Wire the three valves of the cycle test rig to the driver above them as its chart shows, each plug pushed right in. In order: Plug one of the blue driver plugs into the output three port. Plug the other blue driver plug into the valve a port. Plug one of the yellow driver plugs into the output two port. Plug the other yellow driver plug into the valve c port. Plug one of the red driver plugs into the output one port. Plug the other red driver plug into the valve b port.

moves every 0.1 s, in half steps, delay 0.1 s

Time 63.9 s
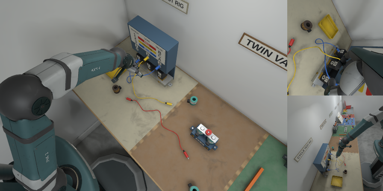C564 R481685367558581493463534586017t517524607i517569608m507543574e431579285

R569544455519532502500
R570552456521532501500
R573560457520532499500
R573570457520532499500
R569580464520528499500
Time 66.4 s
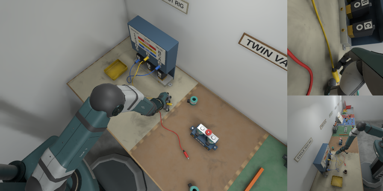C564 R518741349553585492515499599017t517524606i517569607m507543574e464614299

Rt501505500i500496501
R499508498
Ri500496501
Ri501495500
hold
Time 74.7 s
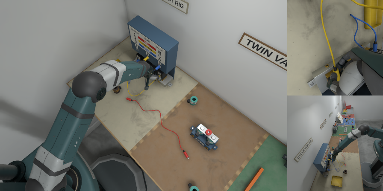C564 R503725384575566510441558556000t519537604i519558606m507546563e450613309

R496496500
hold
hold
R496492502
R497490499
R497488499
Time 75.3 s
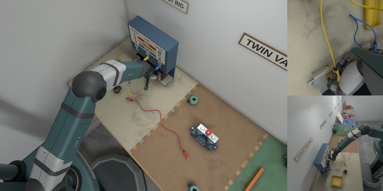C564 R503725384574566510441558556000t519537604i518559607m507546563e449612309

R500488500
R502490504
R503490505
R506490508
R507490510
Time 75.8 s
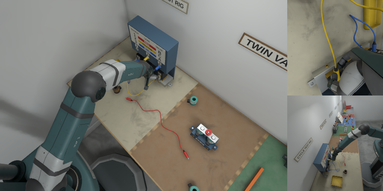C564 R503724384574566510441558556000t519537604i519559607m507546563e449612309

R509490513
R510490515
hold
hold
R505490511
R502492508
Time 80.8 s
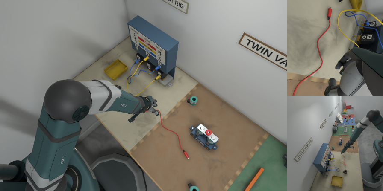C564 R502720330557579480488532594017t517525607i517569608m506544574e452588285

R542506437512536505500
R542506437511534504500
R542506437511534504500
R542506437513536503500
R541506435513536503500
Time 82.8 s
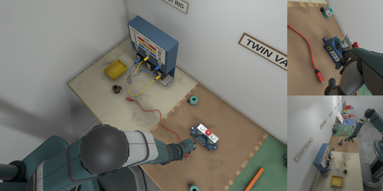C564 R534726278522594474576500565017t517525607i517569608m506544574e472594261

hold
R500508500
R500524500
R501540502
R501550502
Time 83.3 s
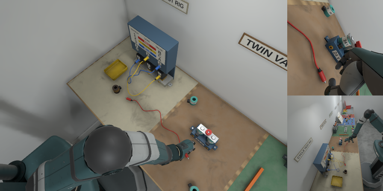C564 R534730277522594474576500565017t517525607i517569608m506544574e474595261

R501550502
R500544500
R500532500
R500522500
R500512500
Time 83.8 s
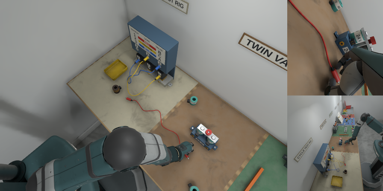C564 R535741278523594474576500565016t517525606i517569607m506544574e481606263

R498508501
hold
Rt501500500i500500501
Rt502501500
R500508500t501505500i500496501
hold
Ri500496501
Ri500496501
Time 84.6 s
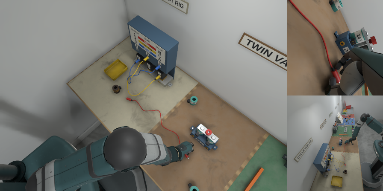C564 R535741278523594475576499565012t517528606i517567607m506544574e481606263

Rt501502500i500496501
Rt500497500i500496501
Ri500495500
hold
hold
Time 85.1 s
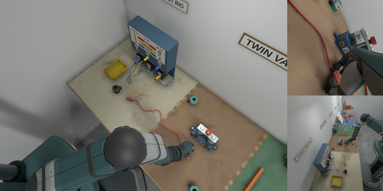C564 R535741278523594475576499565012t517528606i518565607m506544574e481606263

Rt501505499i501496499m500500499
Rt502516494i503487493m500500497
Rt503525488i504479487
Rt504523488i504481488m500500497
Ri503482490m500500497
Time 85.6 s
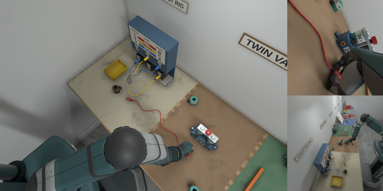C564 R535742278523594475576499565000t517536603i520558604m506544571e481606263

Rt503519491i503481490m500500497
Rt503518491m500500497
R497492499498498501500m500500497
R492474506t504519489i504481488m500500497
R482448518498494501500t503517489m500500497
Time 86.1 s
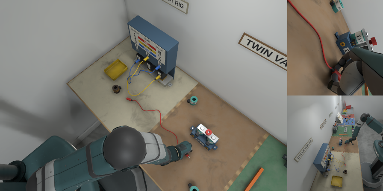C564 R534740278523594474575500566000t517536605i519558606m506544567e480605263

R470428530497488499500t503513492i503484489m500500497
R460418546495482498500t502510494i502487492m500500497
R453414559494476496500t502507496i502490494m500500497
R446412567494472496500t502510495i500488493m500501498
R443414570494470496500t503513493i498487491
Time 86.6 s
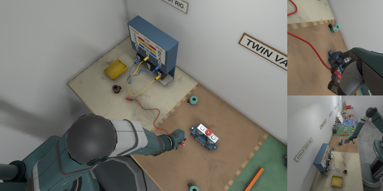C564 R523717291530592475562501579000t517536605i521558606m507544562e462586266

R445414570494470496500t503515491i501484489m500501500
R444414572494470496500t504518490i503482487
R444414572494468496500t504520488i504480485
R443412570493468495500
R442412571495468494500t504523486i505477484
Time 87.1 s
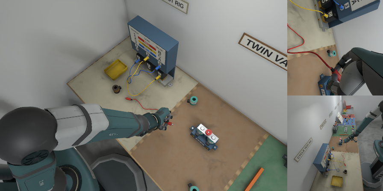C564 R510696308540589479540504592001t517536604i519558606m506545562e443574264

R442412573496470496500
R442414573496470496500
R443414570495470494500
R444412572495468494500
R442412573495470494500
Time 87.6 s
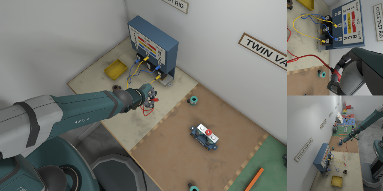C564 R495670328551585488509508599000t517536605i519557607m506545562e421567254

R442412573496470493500i506477482
R443412570496470493500
R443412570496472493500
R442412571496472493500
R442414571498472492500
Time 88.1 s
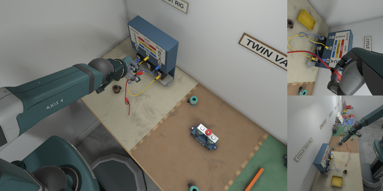C564 R482649345558582499485511598000t517536605i519557607m506545562e415566249

R443414570498472492500
R444416568498474492500
R447422564499476494500
R456436551499480494500
R469456536498486496500t503521488i505479484
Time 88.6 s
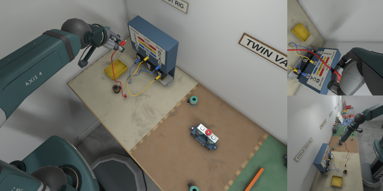C564 R468626363562577512463515592000t517536605i519557607m506545562e414566250

R481474520499492498500t502517491i504482487
R491490509t502513494i503485490m500501499
Rt502509496i503488492
Rt502510496
Rm500500501
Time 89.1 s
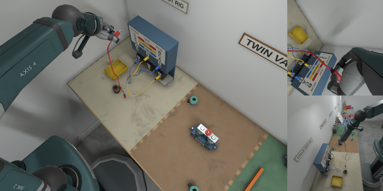C564 R465621367563576515459517590002t517535606i518557607m506546561e415566252

hold
hold
hold
hold
hold
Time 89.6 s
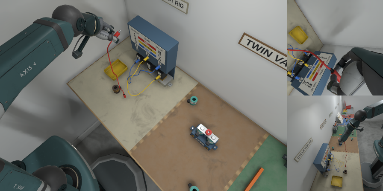C564 R465622367563576515459516590002t517534606i519557607m506546562e415566252

hold
hold
hold
hold
hold
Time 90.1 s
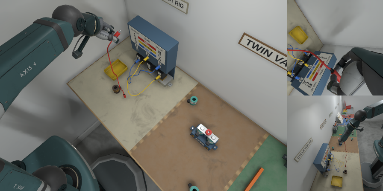C564 R465622367563576515459516590002t517534606i519557607m506546562e415566252

hold
hold
hold
hold
hold
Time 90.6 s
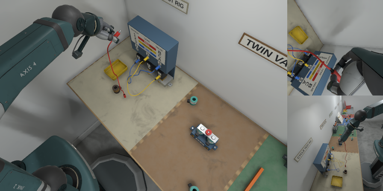C564 R465622367563576515459516590002t517534606i519557607m506546562e415566252

hold
R500484500
R502464499
R504440496500502500500
R511422490
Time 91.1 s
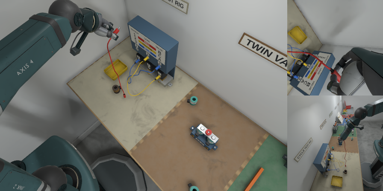C564 R465616367563576515459516590002t517534606i519557607m506546562e415566252

R521416483500506500500
R531424478500508500500
R540446473500510500500
R552470470500512500500
R565488470500516500500
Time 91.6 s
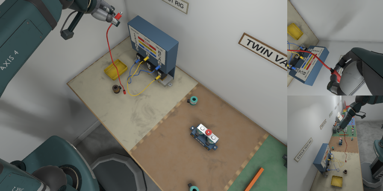C564 R472598361563577511465516592002t517534606i519557607m506546562e415566251

R576498469500518500500
R588500470498518501500
R597500470498520501500t501513495i503487491m500499500
R606502470498522501500t501515493i503485489
R610500470496520502500t502518491i504483487
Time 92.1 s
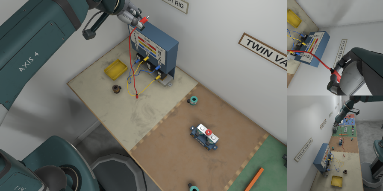C564 R494597353564577499481517597002t517534606i519557607m506545562e419566254

R608500471496520502500t503520488i505481485
R606500475498518501500t504522487i505479483
R597500479497516499500t504524485i506477481
R589500485499512498500
R577500493499510498500
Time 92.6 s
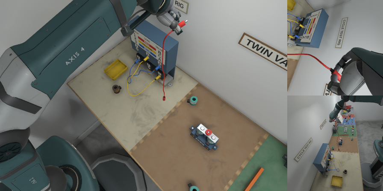C564 R521597347561578486497519598001t517535606i519557607m506545562e431570264

R566502499500508500500
R555518502500506500500
R545540500500504500500
R530568501
R511592504
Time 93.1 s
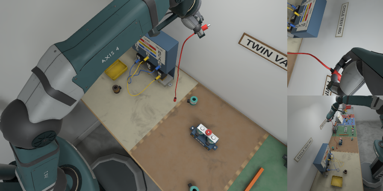C564 R536604347560578482504520598001t517535605i519557607m506545562e442576271

R475600512500496500500
R441598520498490501500
R419592526497486504500
R410590531496484504500
R407590533496484504500
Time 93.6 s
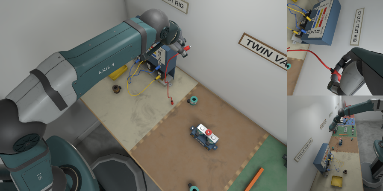C564 R522632352560579486494522597001t517535605i519557607m506545562e435573268

R405588534496484504500
R404588536494482505500
R407588542492482506500
R411586551490480507500
R413582559487480509500
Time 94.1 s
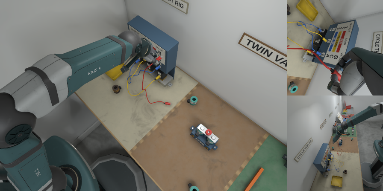C564 R500654361559581491479526594001t517535605i519557607m506545562e431572271

R416578568483480511500
R419578576481480512500
R421578579479482512500
R421576579478482511500
R421574579479482508500
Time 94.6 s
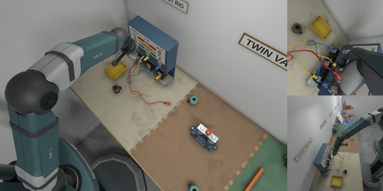C564 R479676380552584486459539583001t517535605i519557607m506545562e433582289

R422574581479482508500t504523487i506477480
R428574580479482508500
R441572580480484505500
R475556575487490504500
R510538569492494502500
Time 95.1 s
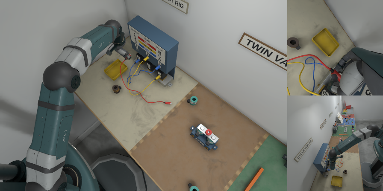C564 R461696401549584477444551566001t517535606i519557607m506545562e431606313

R528522553
R532514538
R521504521
R510500506502500499500
hold
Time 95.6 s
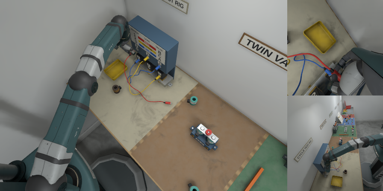C564 R466701411550583476443552564001t517535605i519557607m506545562e434632323

hold
R500498500
hold
hold
hold
hold
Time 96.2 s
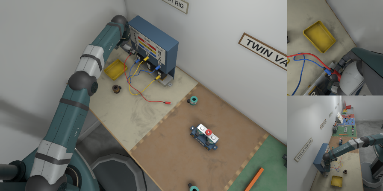C564 R467700411550583476443552564001t517535605i519557607m506545562e435632323

hold
R504502500499494498500
R508504503499490498500
R510504502497488499500
R508502503497488499500
R504502500
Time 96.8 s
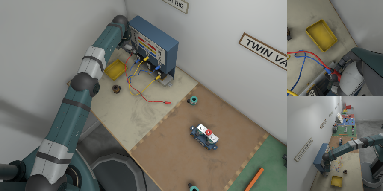C564 R468701412552582479440554559001t517535605i519557607m506545562e435635323

R502500499500498500500
hold
R500500500
hold
hold
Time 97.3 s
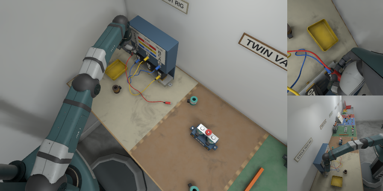C564 R469701412553582480439554558001t517535605i519557607m506545562e435637324

hold
hold
R503500505t503522488i506477479
R504500504498502501500e503576505
R503500501e502564504
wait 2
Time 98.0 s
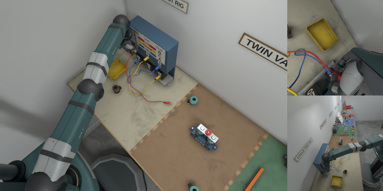C564 R469701413553582479439554558001t516535605i519557607m506545562e436648325

hold
hold
hold
hold
R500500500
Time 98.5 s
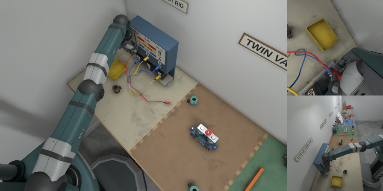C564 R469701412553582479439554558000t515535605i519557607m506545562e436648325

hold
hold
hold
hold
hold
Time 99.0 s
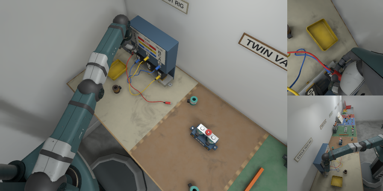C564 R469701412553582479439554558000t515535605i519557607m506545562e436647325

R497500499500504500500
R493498495503506501500e496420493
R495498494503510501500t506522489e496410491
R497494495504514503500
R502498504504514503500
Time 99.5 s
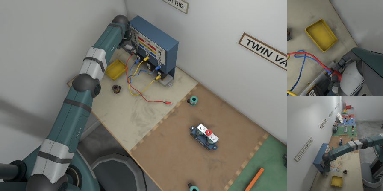C564 R468701411551583477441553561000t515535605i519557607m506545562e435637324

R503500505503510501500t506521490i506478480
Rt505517493i505480483m500501499
Rt504513496i504483486m500501498
Rt503509497i503486489
Ri503487490m500499500
